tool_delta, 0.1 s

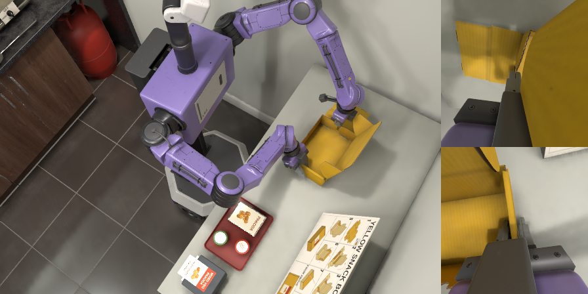R 208 1505 543, 40 85 -36, -60 -5 -80, 21. L 355 1457 727, 0 100 0, -60 0 -80, 0. Base. Camera 1531, -7 91 40, 100 8 0

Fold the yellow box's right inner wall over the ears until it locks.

R505499498502502501500 L499499512500499500505
